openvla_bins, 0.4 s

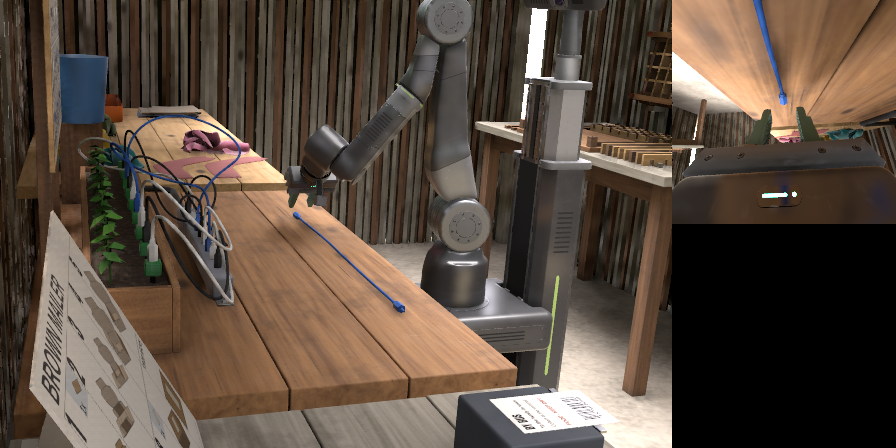R -83 -53 1895, -27 50 82, -94 4 -33, 35. Base. Camera 1275, 5 -97 -25

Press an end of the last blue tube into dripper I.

121 144 149 131 126 130 52 128 128 128
